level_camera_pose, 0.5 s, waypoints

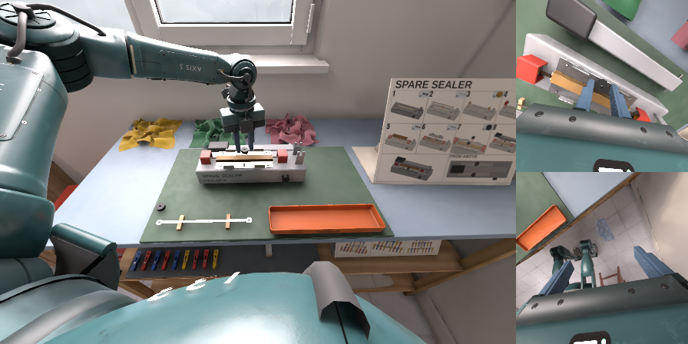R 419 131 106, -1 100 0, 95 1 -31, 110. L -41 340 449, 0 100 1, 95 0 32, 29. Base. Head 18 45. Camera 437, 0 71 71, 100 0 0
R605533277499600500595501469110 L490585362500600501595500532029 B500500500 E500500

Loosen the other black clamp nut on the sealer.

L490585362500600501571501429029
